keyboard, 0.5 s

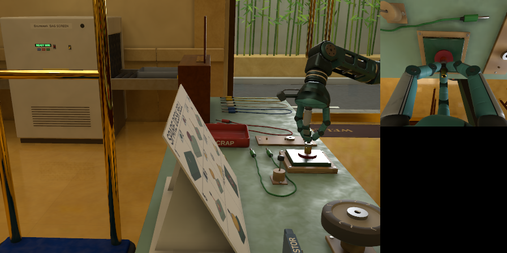R 351 352 1046, 0 100 1, 52 -1 86, 13, tips 0 -15 152, 13 8 152, -12 7 152. Base. Camera 1323, 0 29 96, 100 0 0

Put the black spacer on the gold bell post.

> f8 x13 thumb 0 -6 2 index 10 5 5 middle -10 5 5
